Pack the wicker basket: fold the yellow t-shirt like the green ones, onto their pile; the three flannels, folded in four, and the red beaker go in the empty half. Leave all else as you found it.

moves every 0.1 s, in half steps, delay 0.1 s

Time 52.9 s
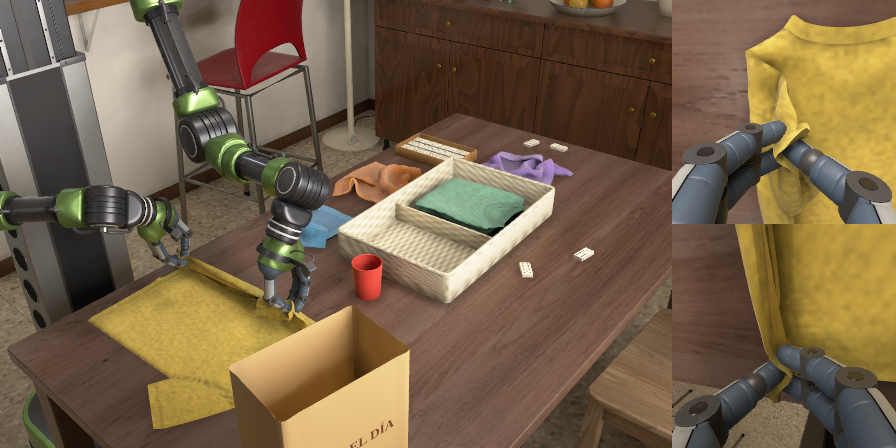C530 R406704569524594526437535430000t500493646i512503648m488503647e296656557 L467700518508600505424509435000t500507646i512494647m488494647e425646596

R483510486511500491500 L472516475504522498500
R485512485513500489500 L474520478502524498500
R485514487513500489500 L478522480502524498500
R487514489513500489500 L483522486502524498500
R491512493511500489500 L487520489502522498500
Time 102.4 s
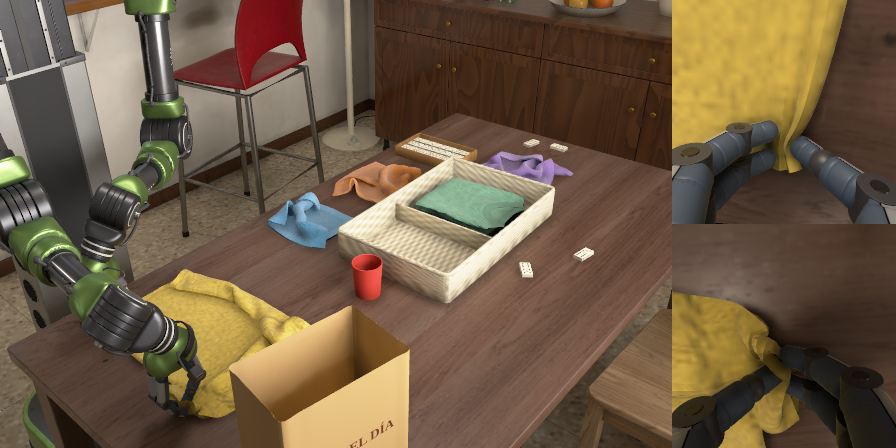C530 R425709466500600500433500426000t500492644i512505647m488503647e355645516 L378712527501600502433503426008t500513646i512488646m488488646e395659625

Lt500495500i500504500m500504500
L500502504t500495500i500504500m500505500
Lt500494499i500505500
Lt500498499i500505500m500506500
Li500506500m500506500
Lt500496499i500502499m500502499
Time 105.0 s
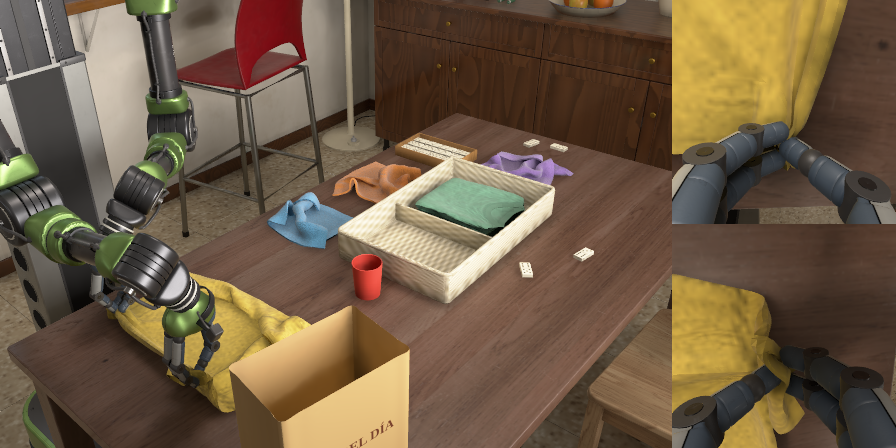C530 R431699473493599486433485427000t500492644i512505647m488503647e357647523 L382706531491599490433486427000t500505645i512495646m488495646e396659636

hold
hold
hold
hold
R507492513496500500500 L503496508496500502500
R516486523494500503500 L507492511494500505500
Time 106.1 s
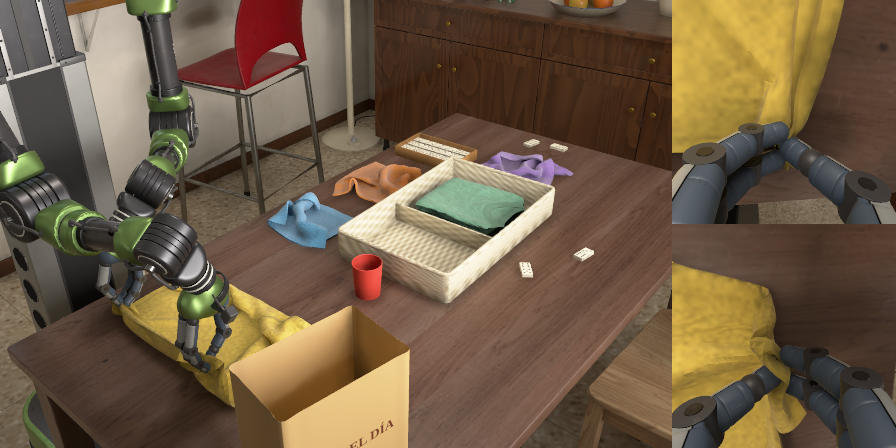C530 R435696478490597480434478428000t500492644i512505647m488503647e359647527 L384704534487598485434480427000t500505645i512495646m488495646e395659641

R525488536490500505500 L514494519493500507500
R526492538492500503500 L514496519493500507500
R526494538492500503500 L514498521493500507500
R526496538492500503500 L514498521493500507500
R526498538490500505500 L514500521493500507500
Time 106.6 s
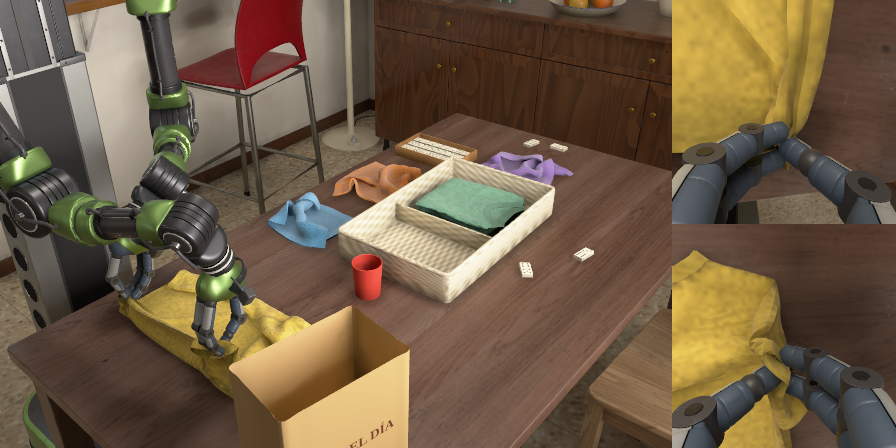C530 R440694485487596474434472430000t500492644i512505647m488503647e362647530 L387703537482596480435473429000t500505645i512495646m488495646e394658646

R525498536490500505500 L514500519493500507500
R525500536490500505500 L514500519493500507500
R525500536490500505500 L514502519493500507500
R524504538490500505500 L514502519491500507500
R524506538490500505500 L514504519491500507500
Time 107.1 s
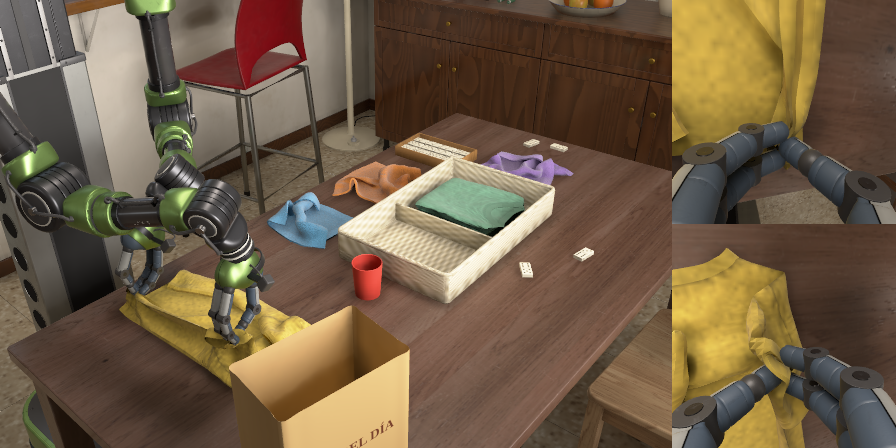C530 R446694492483593468435465432000t500492644i512505647m488503647e365646533 L390703541477594475437466430000t500505645i512495646m488495646e391658650

R523510536490500503500 L514508519491500507500
R523512536488500505500 L514510519491500507500
R523516534488500505500 L514512519491500509500
R521520532486500505500 L512514517491500509500
R519524528486500505500 L511516515489500509500
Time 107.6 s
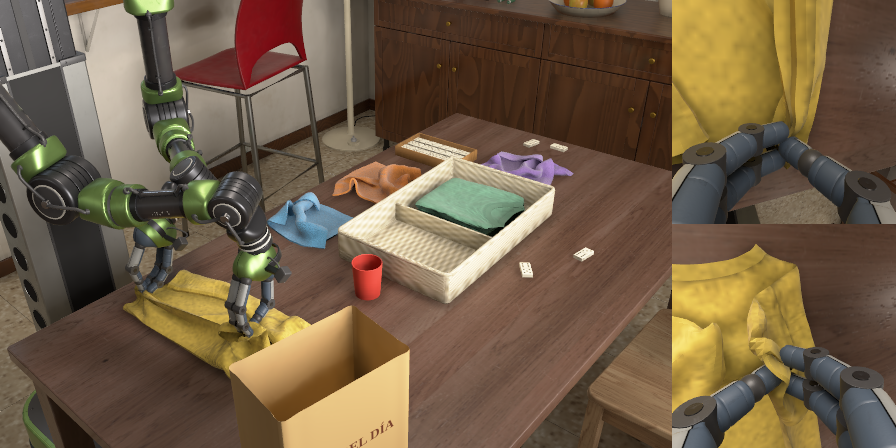C530 R451697500479589461437457435000t500492644i512505647m488503647e370644538 L394705545471590468439457433000t500505645i512495646m488495646e387657654

R514528523486500505500 L509518511489500509500
R512528517486500505500 L507518509489500509500
R507524511490500505500 L503516506491500509500
R503518508492500505500 L500512504493500507500
R500512504 L500508502
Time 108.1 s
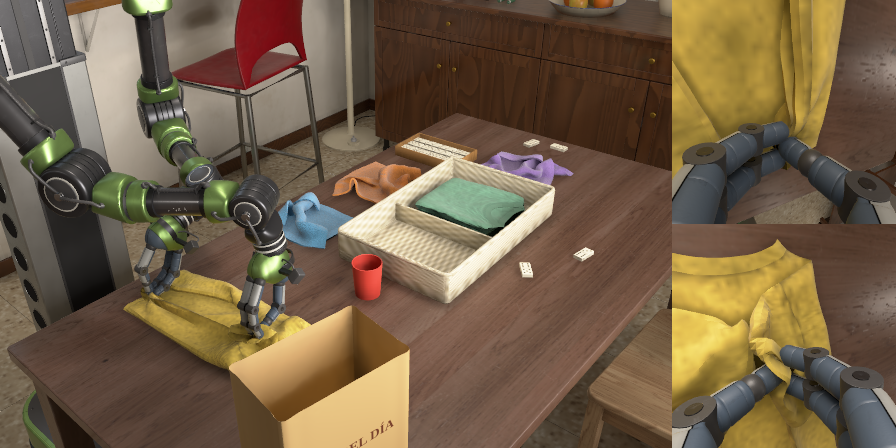C530 R454702504476585453439449439000t500492644i512505647m488503647e373642540 L395708547466586462442449436000t500505645i512495646m488495646e385656655

hold
hold
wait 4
R496498498 L496500500
hold
hold
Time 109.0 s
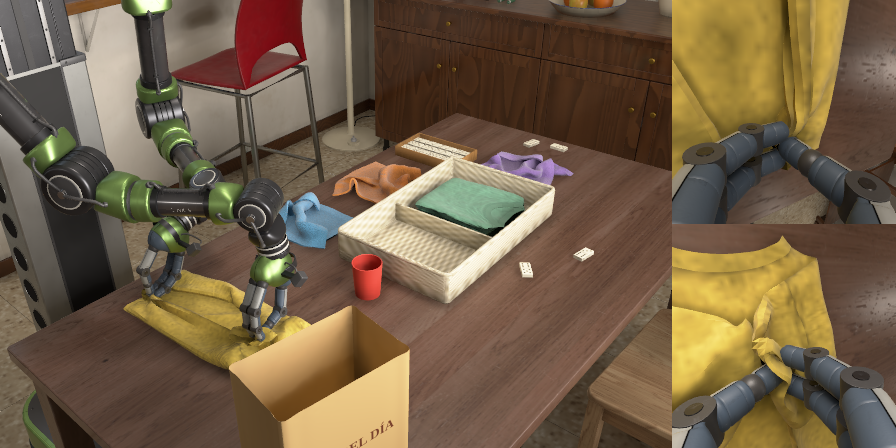C530 R455703504475584452439447440000t500492644i512505647m488503647e374642540 L395709547464585461443447437000t500505645i512495646m488495646e385656655

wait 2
Rt500525486i500479488m500479488 Lt500476484i500520489m500520489
Rt500509495i500494495m500495495 L498498498t500493494i500504496m500505496
Rt500489500i500513499m500514499 Lt500513500i500487500m500487500
Rt500482502i500519500m500521500 Lt500521501i500482500m500482500
Rt500479502i500520500m500522500 Lt500523502i500479501m500479501
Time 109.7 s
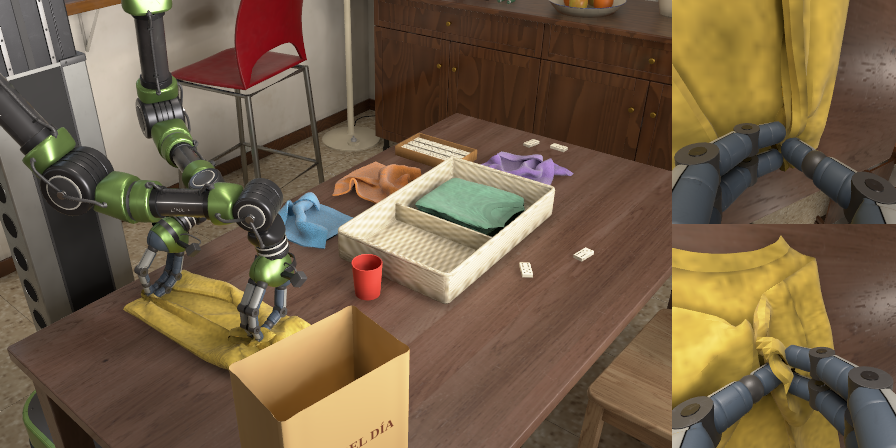C530 R454703504475584452439447440005t500488643i512511646m488510646e374642540 L395709547464585461443447437004t500510643i512489645m488489646e385656655

Rt500488501i500511500m500512500 Lt500512501i500488501m500488501
Rt500496500i500504500m500504500 Li500495500m500496500
Lt500499500i500499500m500499500
Rt500501500i500499500 L498500502
R500496502 L500498502
R500494502 L500496504i500500501
R500492504 L502494504
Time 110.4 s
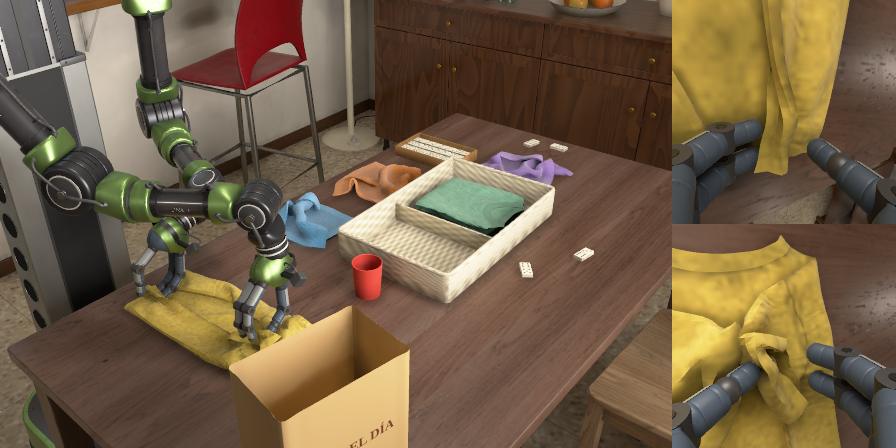C530 R454703504475584452439447440035t500474645i512525646m488525646e374642540 L395709547464585461443447437034t500526645i512475646m488475646e385656655

R500492504 L503494506
R500492504 L503494506
R502492504 L503492508
R503490506 L505492508
R505486508 L507488509
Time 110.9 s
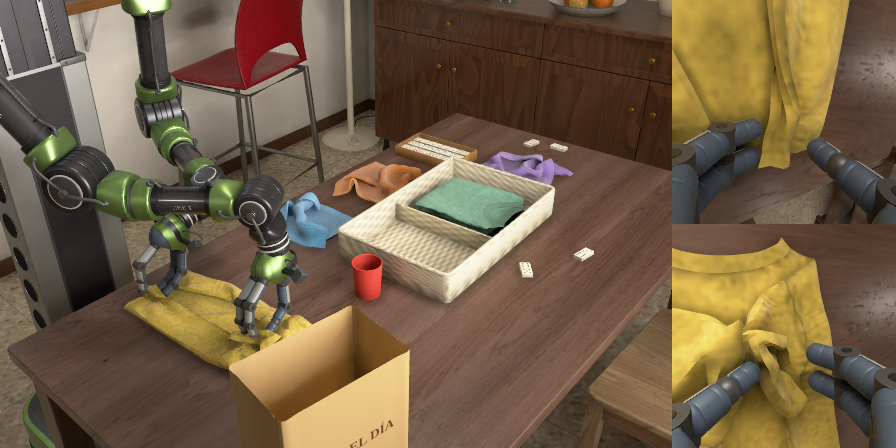C530 R455702505475584452440447440035t500474645i512525646m488525646e374642541 L396707548464585461443447437034t500526645i512475647m488475646e384656655

R505484508 L509486511
R507478509 L509482513
R507474509 L509476513
R507466509 L509472513
R505462510 L509466513
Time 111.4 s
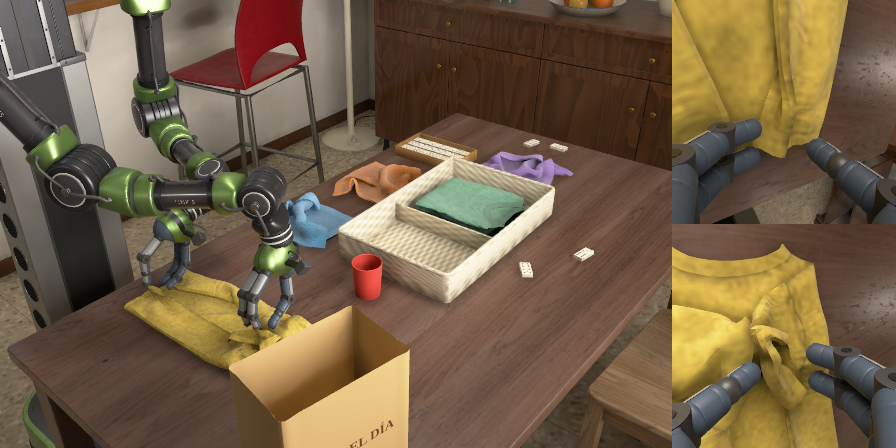C530 R457698506475584452439447440035t500474645i512525646m488525646e375641541 L398704550464585461443447437034t500526645i512475647m488475646e383656656

R505458508 L509464511
R503456508 L507460509
R503462506 L503466508
L500478504
hold
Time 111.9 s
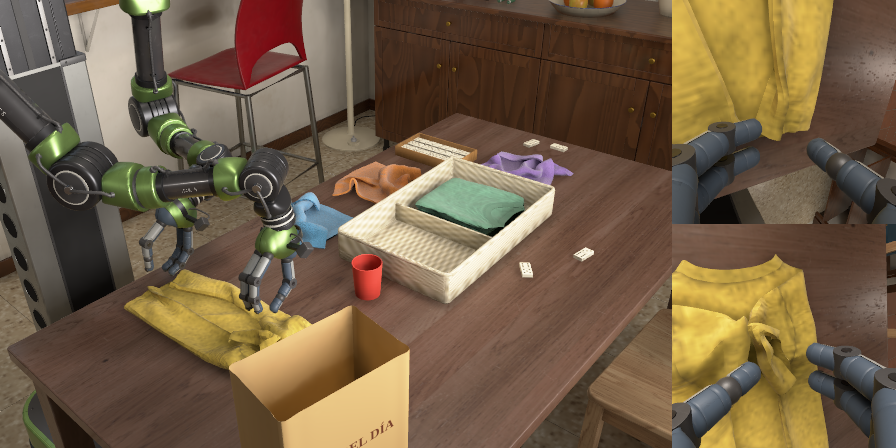C530 R458690508475584452439448440035t500474645i512525646m488525646e377640542 L400697552464585461443447437034t500526645i512475647m488475646e381655656

hold
hold
R497498492498496500500t500498500i500502500m500502500 L508498495497500494500t500502500i500498499m500498500
R498498482496492498500 L519498492495502488500
R497498468494486497500 L537498485490502479500i500498500
R498498456492480497500 L550498479487502473500
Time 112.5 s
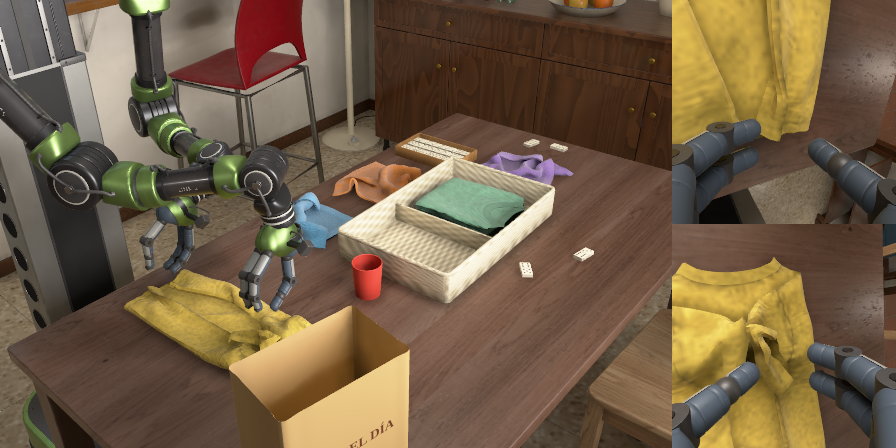C530 R458690507475584451441447440037t500472645i512526646m488527646e377640541 L401696552466585460442448438036t500527645i512474646m488474646e381656656

R497498446489474495500 L564500472485502465500
R496498438487468495500 L573498469482504459500
R496498436486466495500 L581498468480504456500
R496498438486466495500 L582498470480504454500
R496498440486466495500 L582498470481504452500
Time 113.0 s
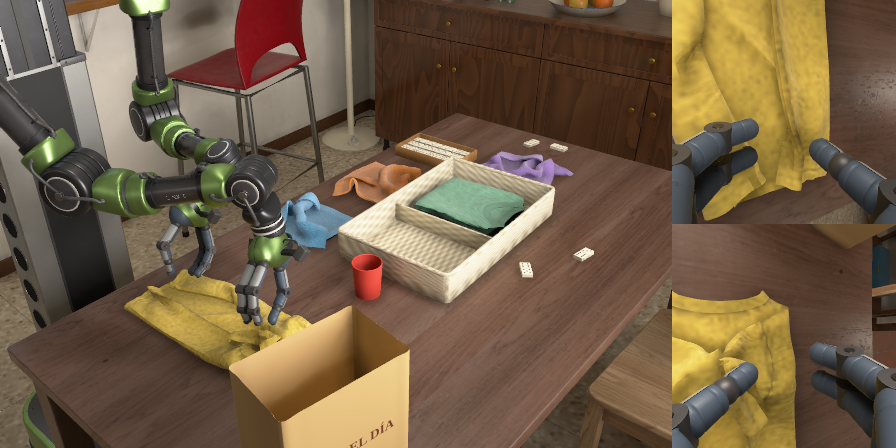C530 R458689496488580442451444434038t500472645i512527646m488527646e373642539 L415696546485586451429456445038t500528645i512473647m488473646e383657651

R497498442486466495500 L580498472481506452500
R497494444484466498500 L580494474483508451500
R495494446484466498500 L580488474486508453500
R495490446482464498500 L580482476486508453500
R495490448482464498500 L578478479488508453500
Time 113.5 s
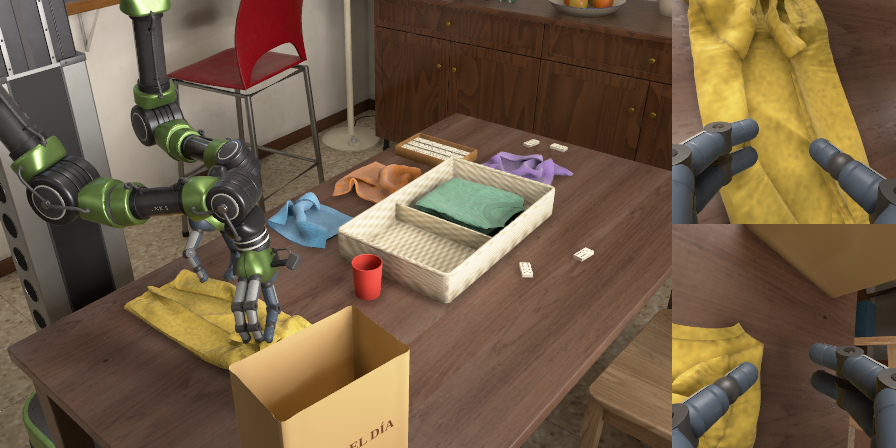C530 R458689484505574432466438430038t500472645i512527646m488527646e368645537 L432695540510579440415476453038t500528645i512473647m488473646e385658647

R496490452482464500500 L577476481487508451500
R496488456482466500500 L575474481487508451500
R496488460482466500500 L573474481489510451500
R494488462482466502500 L571472483490512453500
R497488464482464502500 L567472486494514452500
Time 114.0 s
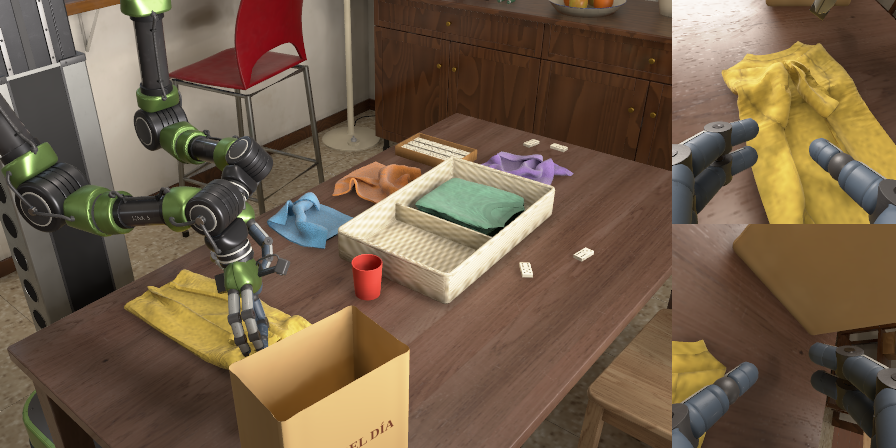C530 R458687474523565427483429432038t500472645i512527646m488527646e363648536 L449691535531566431408501460038t500528645i512473647m488473646e388658643

R495488464482464504500 L565470486494514452500
R495488468480464502500 L561470486496514452500
R495486472480464504500 L559470486496514452500
R498486476480464502500 L555468487496514452500
R498486480480464504500 L551470485496514452500
